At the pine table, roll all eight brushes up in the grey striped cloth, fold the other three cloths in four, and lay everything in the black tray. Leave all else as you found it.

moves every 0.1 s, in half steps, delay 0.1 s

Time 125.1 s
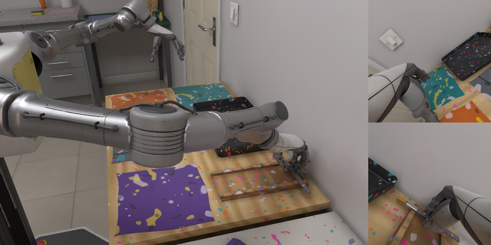C530 R572649441521598505596479519008t516537634i525560636m507561635r488561632e481574372 L476604570500600500403500478104t509510633i525388635m507387635r489387631e380584610

R496488498t501512496
R496478498t501513496
R494470500t501512496i499493497
R494466500t501512496
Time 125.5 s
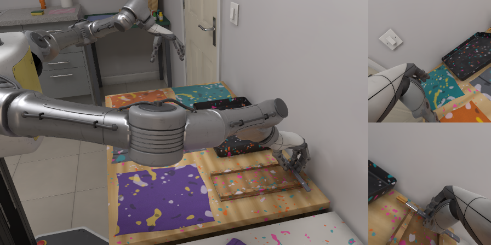C530 R571646441521598504596479519008t516536634i525560636m507561635r488560632e481573372 L476604570500600500403500478104t509510633i525388635m507387635r489387631e380584610

R493464498t501512496
R490470498t501512496
R489476500t501512496
R484482501t501512496
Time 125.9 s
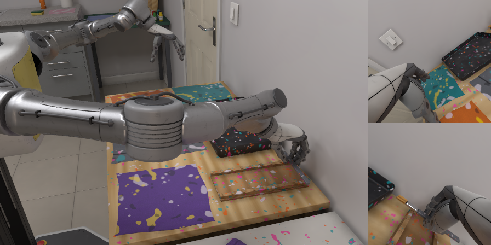C530 R570640441521598505596479519008t516536634i525560635m507561635r488560632e481569370 L476604570500600500403500478104t509510633i525388635m507387635r489387631e380584610

R477484505500500503500t501512496
R466488511t501512496
R454490516500498503500t501512497
R443490519498498504500t501512497
